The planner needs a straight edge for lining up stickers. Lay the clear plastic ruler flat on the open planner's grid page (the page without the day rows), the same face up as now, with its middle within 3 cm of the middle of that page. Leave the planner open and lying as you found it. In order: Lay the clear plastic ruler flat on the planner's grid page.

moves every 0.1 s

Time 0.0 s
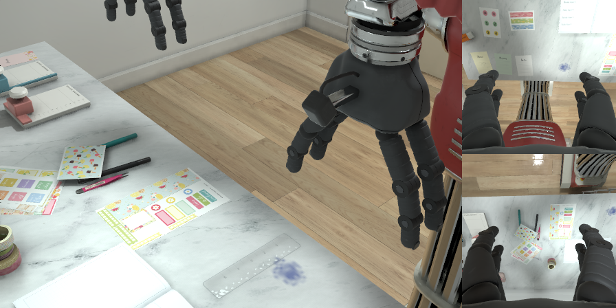C535 R466585456500600500563500423126t518426647i518574647m482574647r482426647e516542519 L532588356500600500437500577126t518574647i518426647m482426647r482574647e597542308

R501499501 L501499501
R500502500 L500502500e496509499
R500510500e498512499 L500510500e493524495
R499519499e496523499 L500519500e490538493
R500523500e495530500 L500524499e489543492
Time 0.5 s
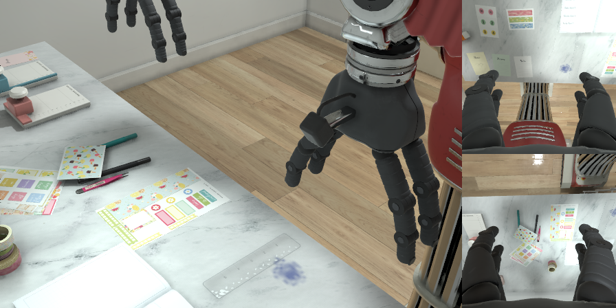C535 R466589456500600500563500423126t518426647i518574647m482574647r482426647e515547519 L532593356500600500437500577126t518574647i518426647m482426647r482574647e595551307

R501522500e496529501 L500522500e490539494
R502517501500500500500e497526500 L501517502e490534495
R502509502e498518500 L502509502e492525497
L502501501e496512499
Le499503500
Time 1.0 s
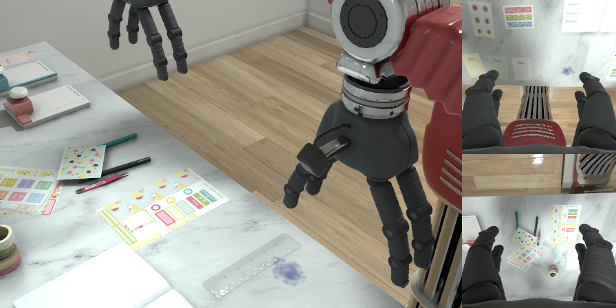C535 R466597456500600500563500423126t518426647i518574647m482574647r482426647e514558520 L532600356500600500437500577126t518574647i518426647m482426647r482574647e591566304

R502498501
hold
R500500500500500500500
hold
hold
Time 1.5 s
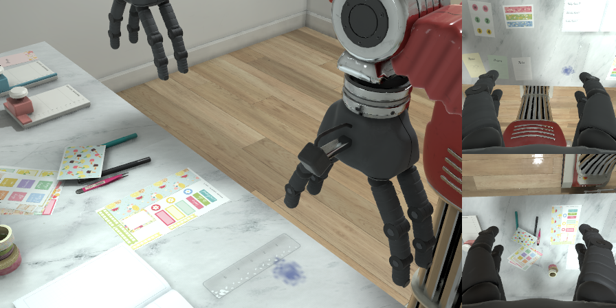C535 R466597456500600500563500423126t518426647i518574647m482574647r482426647e514557520 L532600356500600500437500577126t518574647i518426647m482426647r482574647e591566305

hold
hold
hold
hold
hold
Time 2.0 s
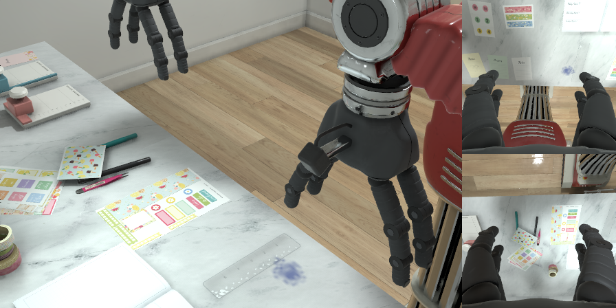C535 R466597456500600500563500423126t518426647i518574647m482574647r482426647e514557520 L532600356500600500437500577126t518574647i518426647m482426647r482574647e591566305

hold
hold
R506502493t500503500i500497500m500497500r500503500 L506499494e509494494
R511505485t500506500i500494500m500494500r500506500 L512499487e518489489
R517508476t500509500i500491500m500491500r500509500 L519498478e527485484
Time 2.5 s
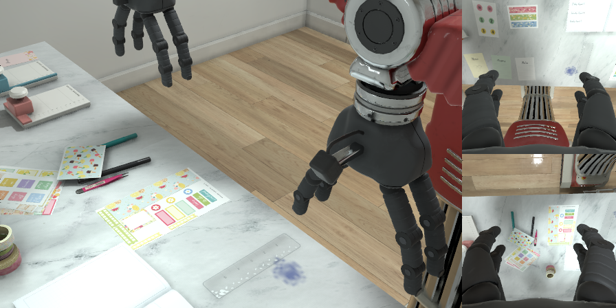C535 R469599452500600501563500422122t518431647i518569647m482569647r482431647e514556519 L535601352500600500437500577126t518574647i518426647m482426647r482574647e594564302

R520510471t500510500i500490500m500490500r500510500 L522498475e535481482
R523512465t500509500i500490500m500490500r500510500 L523498474e535482484
R526515462t500507500i500490500m500490500r500510500 L522499475
R527515460t500505500i500489500m500489500r500511500 L517498480
R527515459t500505500i500489500m500489500r500511500 L512499486
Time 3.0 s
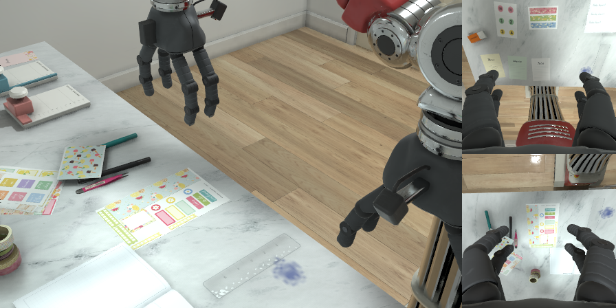C535 R480606435500600501563501423096t518443647i518554647m482554647r482446647e511547510 L545600340500600500437500577126t518574647i518426647m482426647r482574647e610558294

R527515459t500506500i500489499m500489499r500511499 L507498494
R527515460t500508499i500489494m500489494r500511494 L503499498
R527515460t500508500i500489490m500489490r500511490
R527515460t500509498i500490487m500490487r500510487
R526515460t500509494i500496493m500496493r500504493
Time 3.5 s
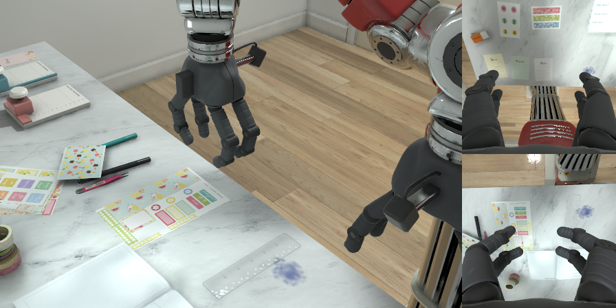C535 R495616411500600501563501423062t518456646i518534635m482534635r482466635e508536491 L546600338500600500437500577126t518574647i518426647m482426647r482574647e612559293

R526516460t500509490i500496493m500496493r500504493e488497461 L501498501
R523517464t500508489e482510467
R520519469t500504494e480517471
R517520475t500502496e481520475
R514522481t500502496e482523479
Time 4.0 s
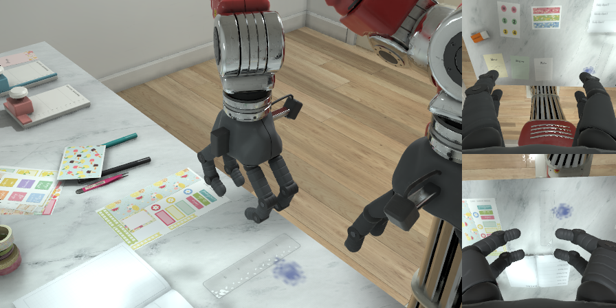C535 R506626394500600501563501423050t518466634i518531630m482531630r482468630e500540472 L546600338500600500437500577126t518574647i518426647m482426647r482574647e612559293

R509523486t500503500i500497499m500497499r500503499e483524484
R506522491t500504502i500492498m500492498r500508498e486522489
R504520495t500501499i500501500m500501500r500499500e490517492
R502518498e495509493
R501514500t500499497e497505496
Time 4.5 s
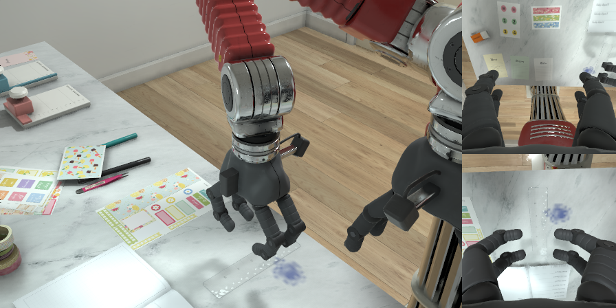C535 R508638390500600500563500423046t518469631i518531630m482531630r482469630e493549466 L546600338500600500437500577126t518574647i518426647m482426647r482574647e612559293

R501510501i500502501m500502501r500498501
R501507501
R500505500
hold
hold
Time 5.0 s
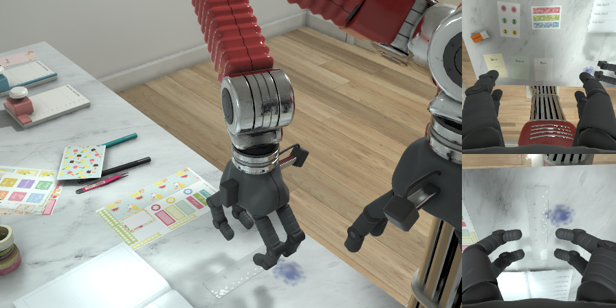C535 R508641390500600500563500423048t518468631i518532631m482532631r482468631e492551464 L546600338500600500437500577126t518574647i518426647m482426647r482574647e612559293

hold
hold
hold
R501497501 L501497501
hold
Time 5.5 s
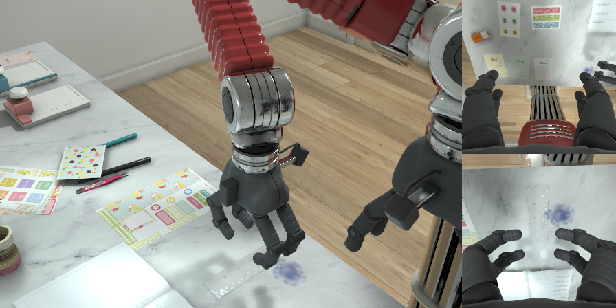C535 R508641390500600500563500423048t518468631i518532631m482532631r482468631e493551465 L546600339500600500437500577126t518574647i518426647m482426647r482574647e612559293

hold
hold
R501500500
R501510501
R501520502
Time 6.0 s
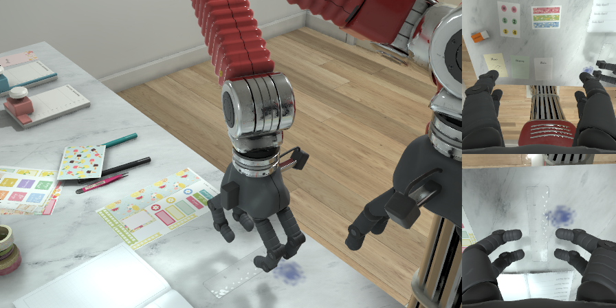C535 R508644390500600500563500423048t518468631i518532631m482532631r482468631e492551464 L546600339500600500437500577126t518574647i518426647m482426647r482574647e612559293

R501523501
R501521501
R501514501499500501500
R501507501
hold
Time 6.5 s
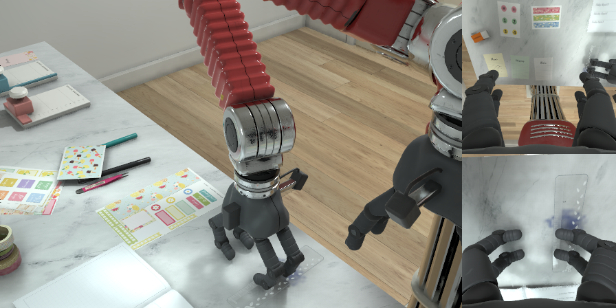C535 R508652390500600499563500423047t518468631i518531630m482531630r482468631e491554461 L546600339500600500437500577126t518574647i518426647m482426647r482574647e612559293

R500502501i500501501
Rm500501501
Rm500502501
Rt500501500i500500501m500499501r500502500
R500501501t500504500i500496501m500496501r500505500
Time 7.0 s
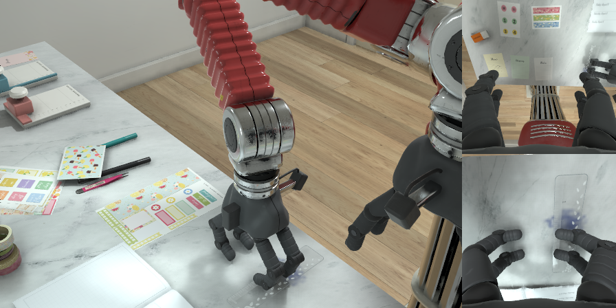C535 R508652390500600499563499423047t518468631i518531629m482531630r482468631e491555462 L546600339500600500437500577126t518574647i518426647m482426647r482574647e612559293

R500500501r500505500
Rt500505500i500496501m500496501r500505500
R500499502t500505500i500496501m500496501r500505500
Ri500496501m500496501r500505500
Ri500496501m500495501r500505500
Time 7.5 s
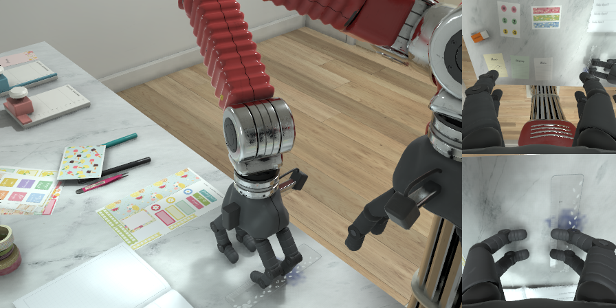C535 R508652390500600499563500423033t518476631i518524630m482524630r482477631e491554461 L546600339500600500437500577126t518574647i518426647m482426647r482574647e612559293

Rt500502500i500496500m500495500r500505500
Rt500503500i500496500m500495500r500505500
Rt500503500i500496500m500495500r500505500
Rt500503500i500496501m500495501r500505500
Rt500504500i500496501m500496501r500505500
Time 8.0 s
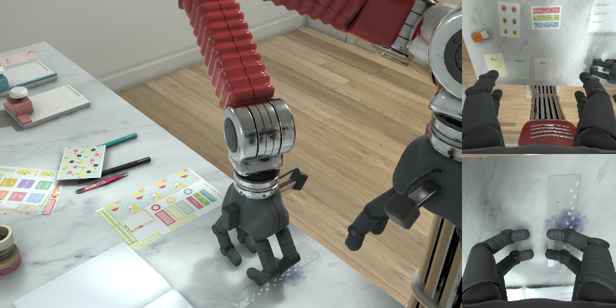C535 R508652390500600499563500423023t518480631i518518630m482517630r482484631e491554461 L546600339500600500437500577126t518574647i518426647m482426647r482574647e612559293

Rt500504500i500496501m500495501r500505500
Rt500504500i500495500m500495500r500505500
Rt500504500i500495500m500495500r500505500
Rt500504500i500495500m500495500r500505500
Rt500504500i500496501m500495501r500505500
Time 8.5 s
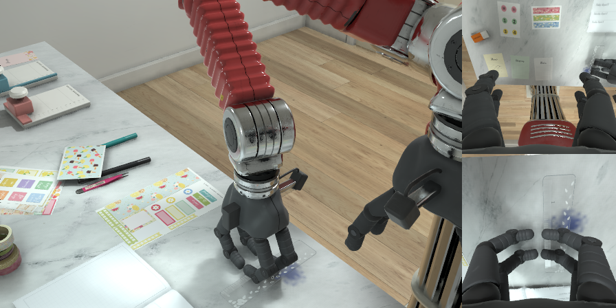C535 R508652390499600500563500423009t518486631i518511630m482509630r482491631e491554461 L546600339500600500437500577126t518574647i518426647m482426647r482574647e612559293

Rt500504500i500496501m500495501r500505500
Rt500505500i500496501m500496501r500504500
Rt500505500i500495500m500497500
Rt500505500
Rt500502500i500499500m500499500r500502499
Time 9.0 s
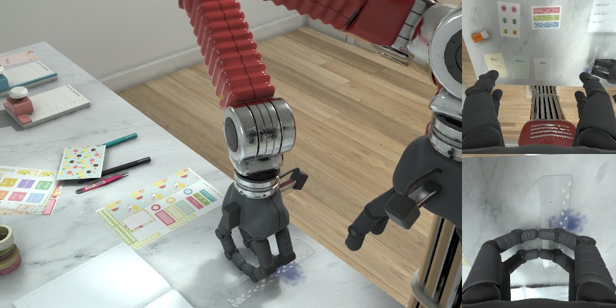C535 R508652390499600499563500423000t518493631i518506631m482506631r482494632e491554461 L546600339500600500437500577126t518574647i518426647m482426647r482574647e612559293

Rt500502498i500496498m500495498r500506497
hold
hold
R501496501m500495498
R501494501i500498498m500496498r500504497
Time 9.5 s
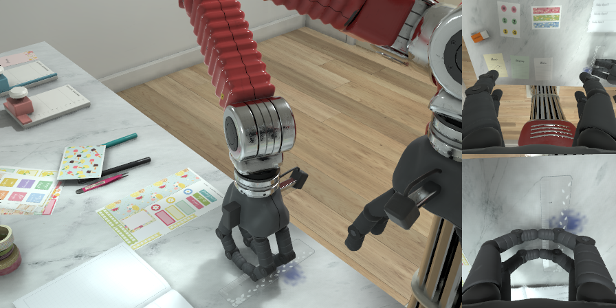C535 R508651391499600500563500423000t518493630i518505630m482506631r482494632e491554462 L546600339500600500437500577126t518574647i518426647m482426647r482574647e612559293

R500491500t500495501i500505500m500503499r500497499
R501490500500499500500t500484501i500517501m500517500r500483500
R503489499t500477502i500525501m500525500r500475500e500500502
R504490498t500481499i500522500m500522500r500477499e499502502
R505491497500499499500t500490499r500486499e498505500
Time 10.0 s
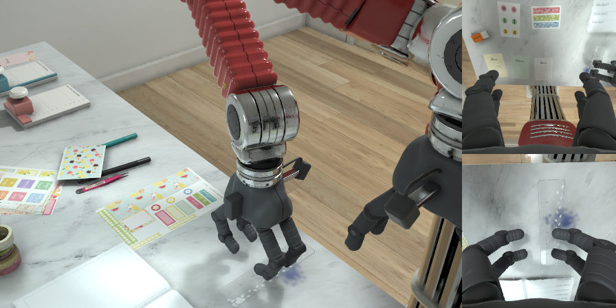C535 R509647390500600500564500423044t518470631i518529631m482529631r482471631e491553463 L546600339500600500437500577126t518574647i518426647m482426647r482574647e612559293

R506492497r500495500e498506498
R507494497r500499500
R508495497
R508495496501499500500
R506496497
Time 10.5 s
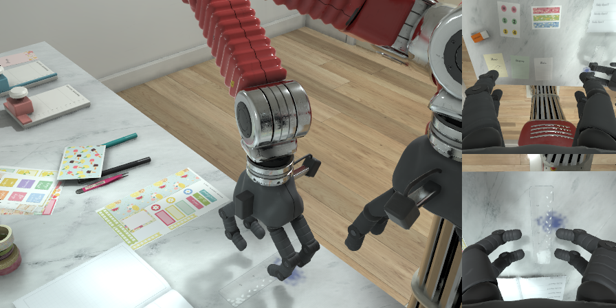C535 R512644388500600501565500424049t518468631i518532630m482532631r482468631e491554461 L546600339500600500437500577126t518574647i518426647m482426647r482574647e612559293

R505497498
R504497499
hold
hold
R500499500
hold
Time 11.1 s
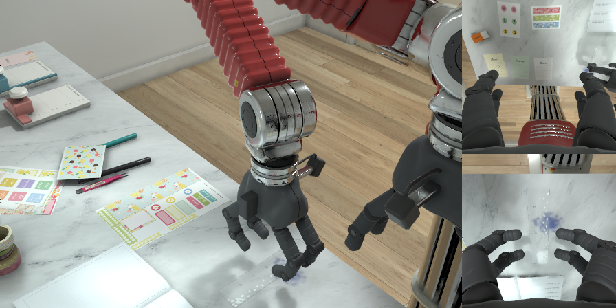C535 R513644387500600501565500424049t518468631i518532630m482532631r482468631e491553459 L546600339500600500437500577126t518574647i518426647m482426647r482574647e612558293

hold
hold
R501503501
R501511500499500500500
R500517500
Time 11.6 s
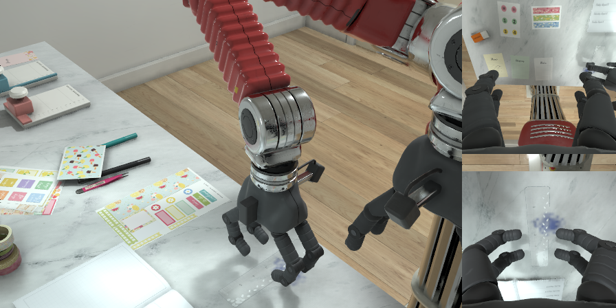C535 R513646387500600500565500424049t518468631i518532630m482532631r482468631e491554459 L546600339500600500437500577126t518574647i518426647m482426647r482574647e612558293

R500518500
R500513501500500501500
R501508501
hold
hold
Ri500500501
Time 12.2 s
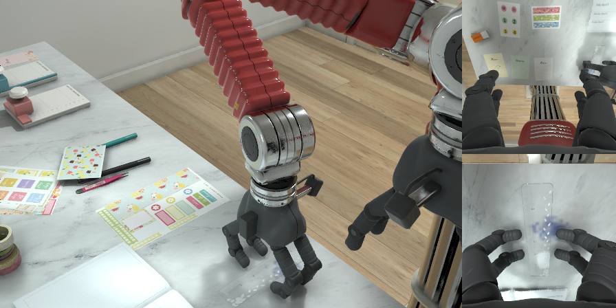C535 R513652387500600500565500424049t518468631i518532630m482532630r482468630e490556457 L546600339500600500437500577126t518574647i518426647m482426647r482574647e612558293

hold
Rm500500501
Rt500503500i500496501m500496501r500503501
Rt500505500i500495500m500495500r500505500
R500500501t500504500m500495500
Rt500504500i500495500m500495500r500505500
Rt500504500i500495500m500495500r500505500
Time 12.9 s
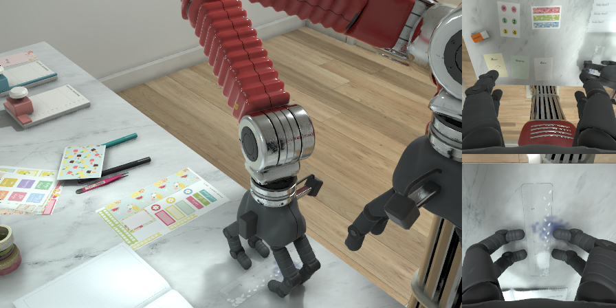C535 R513652387500600500565500424040t518472631i518528630m482528630r482472630e490556457 L546600339500600500437500577126t518574647i518426647m482426647r482574647e612559293

Rt500504500m500495500r500505500
Ri500496500m500495500r500505500
Rt500502500i500496500m500500501r500500501
Rt500499499i500498499m500498499r500502499
R501499501t500501499i500495498m500495498r500506498
hold
Rm500495498r500506498
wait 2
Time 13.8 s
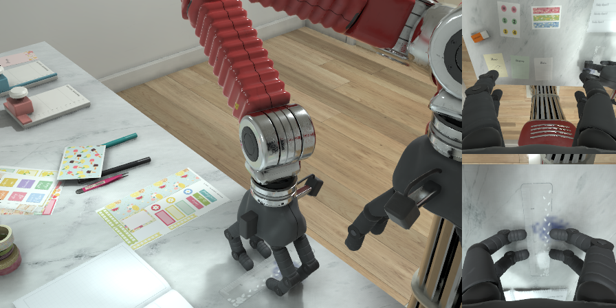C535 R513652387500600500565500424032t518475630i518523630m482523630r482476630e490556457 L546600339500600500437500577126t518574647i518426647m482426647r482574647e612559293

R500495500
R500490500
R500484500
R497480500t500502499
R487478498499500500500
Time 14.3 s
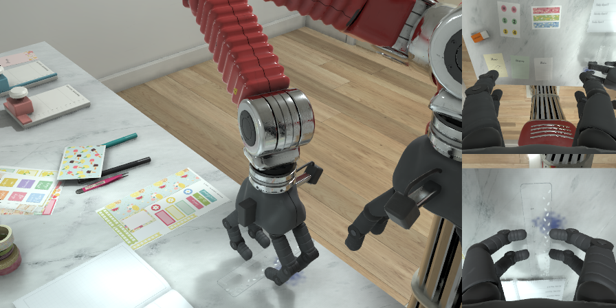C535 R512645387500600500565500424032t518475630i518523630m482523630r482476631e491554459 L546600339500600500437500577126t518574647i518426647m482426647r482574647e612558293

R474479496
R462486494499500499500
R453493492
R449498492500500499500
R448499492e494515497
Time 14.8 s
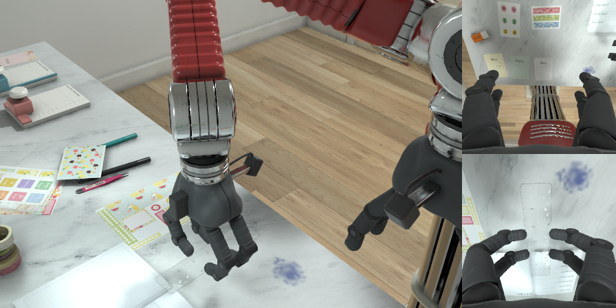C535 R490641383502600499565498424032t518475630i518523630m482523630r482476630e490555462 L546600339500600500437500577126t518574647i518426647m482426647r482574647e612559293

R448499492499500500500e495513495
R448499492e496512492
R450498491499500500500
R450499491499500500500
R455501492499500500500
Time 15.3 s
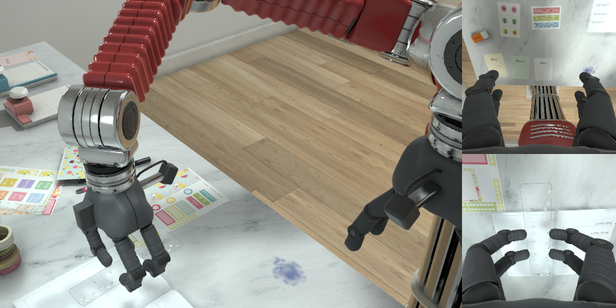C535 R462641379503600497565496424032t518475630i518523630m482523630r482477630e488562457 L546600339500600500437500577126t518574647i518426647m482426647r482574647e612559293

R462505494499500500500
R472510495
R481515497
R491514499
R498510500
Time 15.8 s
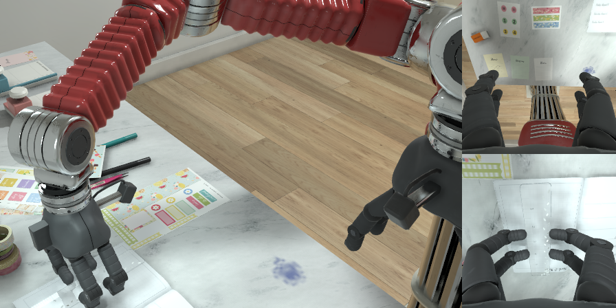C535 R451648377504600497565495425031t518475630i518523630m482523630r482477630e487569449 L546600339500600500437500577126t518574647i518426647m482426647r482574647e612559293

R500505500
hold
hold
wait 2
R501501501
R501504501
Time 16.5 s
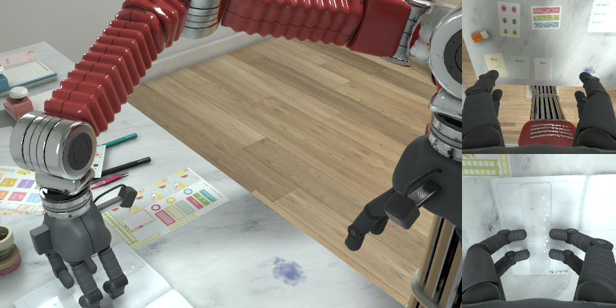C535 R451649377503600497565495424031t518475630i518522630m482523630r482477630e487570449 L546600339500600500437500577126t518574647i518426647m482426647r482574647e612559293

R501504501
R501502501
hold
hold
R500498500t500501499i500498499m500498499r500502499
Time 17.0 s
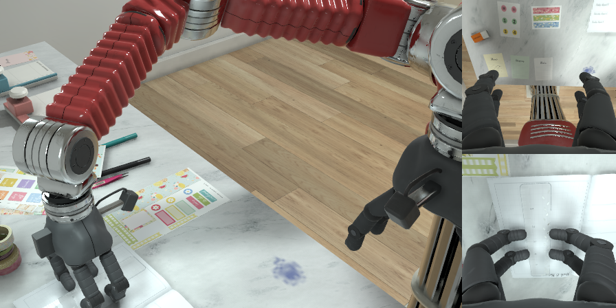C535 R451651377503600497565495424032t518475630i518523630m482523630r482477630e486571449 L546600339500600500437500577126t518574647i518426647m482426647r482574647e612559293

Rt500501500i500499500m500499500r500501500
Rt500499500i500501500m500501500r500499500
hold
R501499501t500498500i500502500m500502500r500498500
Rt500498500i500503500m500503500r500497500
Rt500497500i500505500m500505500r500495500
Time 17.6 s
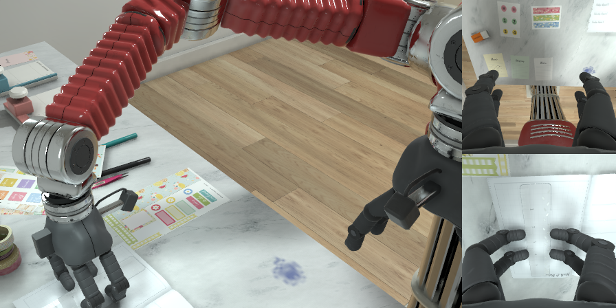C535 R451651377503600497565495424035t518473630i518524630m482525630r482475630e486571449 L546600339500600500437500577126t518574647i518426647m482426647r482574647e612559293

Rt500497500r500495500
hold
hold
hold
Rr500501500
R501496500t500498500i500503500m500504500r500498500
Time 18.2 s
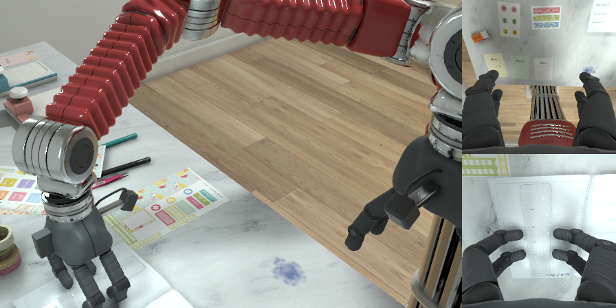C535 R451651377503600497565495424043t518470630i518528630m482529630r482471630e486571449 L546600339500600500437500577126t518574647i518426647m482426647r482574647e612559293

R501492500t500497501i500504501m500505501r500497501
R501484500t500498500i500503500m500503500r500497500
R501476501500500501500t500497503i500505504m500504504r500495504
R503468502501500501500t500497504i500504504m500503504r500496504
R507462505501500501500t500496506i500506507m500505507r500495507
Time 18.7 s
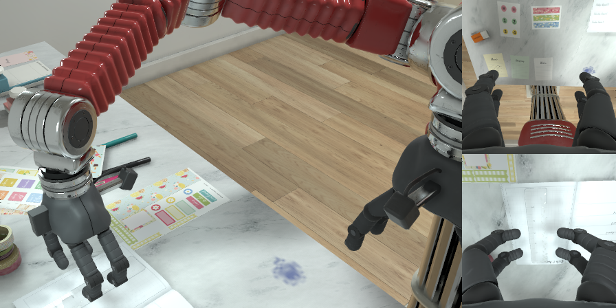C535 R452640377502600497565497425054t518465634i518535634m482535634r482464634e487566450 L546600339500600500437500577126t518574647i518426647m482426647r482574647e612559293

R513461509501500501500t500498503i500502503m500501503r500499503
R519465514501500501500t500496506i500503506m500503506r500497506
R523470516501500501500t500499501i500500501m500501501r500499501
R524475517t500497505i500503505m500504505r500496505
R521481514501500500500t500498501i500501501m500501501r500499501
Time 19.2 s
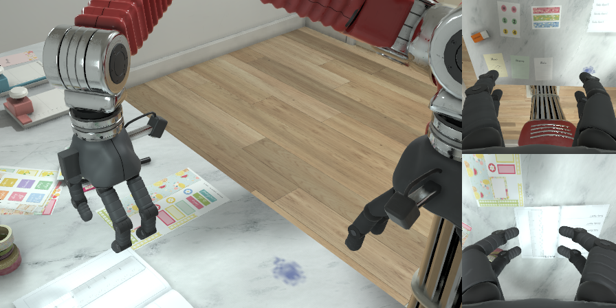C535 R462624384500600498566499424063t518461641i518540641m482540641r482460641e490556461 L546600339500600500437500577126t518574647i518426647m482426647r482574647e612559293

R516485512t500496506i500504506m500504506r500496506
R511490507501500500500t500494505i500506505m500506505r500494505
R505495504
Rt500497502
Rm500500501
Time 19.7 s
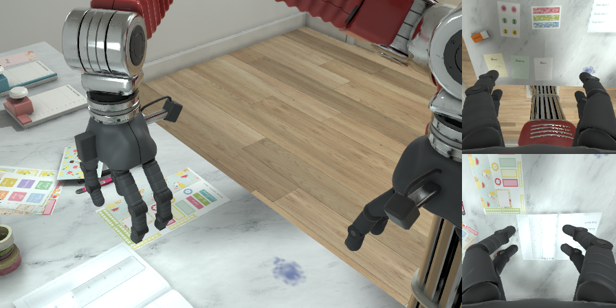C535 R466621387500600499565500424076t518454646i518546646m482547646r482453646e491553465 L546600339500600500437500577126t518574647i518426647m482426647r482574647e612559293

hold
hold
hold
hold
hold
